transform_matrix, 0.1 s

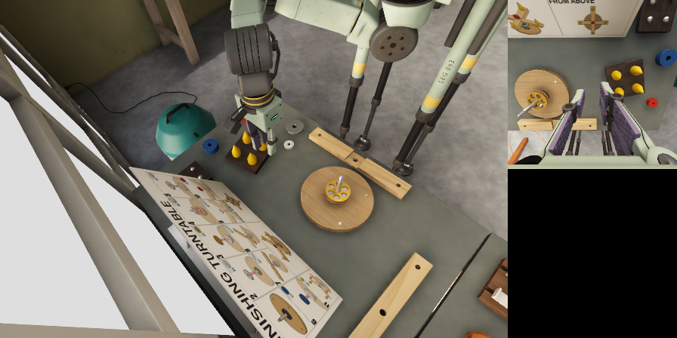R 681 -22 158, 0 0 -100, -1 -100 0, 25. Base. Camera 914 292 661, -27 -47 -84, -73 67 -14
matrix: 1.000 -0.012 -0.002 0.681 -0.012 -1.000 0.004 -0.022 -0.002 -0.004 -1.000 0.158; gripper: 0.025
base: 0.000 0.000 0.000

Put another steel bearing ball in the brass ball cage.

matrix: 0.993 -0.117 -0.001 0.707 -0.117 -0.993 -0.005 -0.069 0.000 0.005 -1.000 0.150
